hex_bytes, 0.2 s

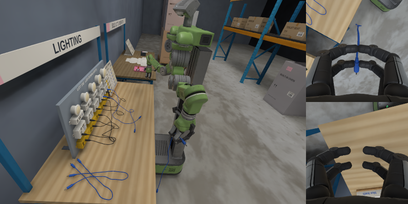R 11 717 1650, 0 100 0, -17 0 -99, 22, tips 18 -19 131, 18 19 131, -18 19 131, -18 -20 131. L 177 508 488, -4 100 7, 86 0 51, 0, tips 19 7 130, 18 -5 130, -18 -11 129, -18 11 129. Base. Camera 1636, 5 54 84, 100 -10 0

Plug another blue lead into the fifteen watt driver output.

800800800800800800D2A8008008008008008008008008008008008007DE7FF7997FF75C839FF0800800800800800800800800800800800800800800800
